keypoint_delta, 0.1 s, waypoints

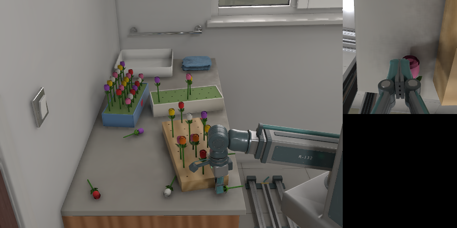R 147 944 1092, 5 100 1, -19 0 98, 0. Base. Camera 983, -2 49 87, 100 3 0

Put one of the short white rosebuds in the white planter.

R474483503543496473528496541
